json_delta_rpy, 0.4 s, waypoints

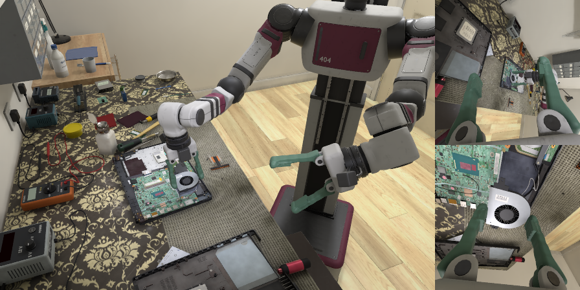R 556 -329 840, 3 16 -99, -76 64 8, 69. L 679 -12 1039, 33 -82 -46, -1 -49 87, 100. Camera 1186 79 1502, -73 -35 -59, -43 90 -1

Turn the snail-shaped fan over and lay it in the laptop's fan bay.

{"right": {"position": {"x": -0.3, "y": -0.3, "z": 0.1}, "grip": 0.57}, "left": {"position": {"x": 0.1, "y": 0.8, "z": -0.1}}}
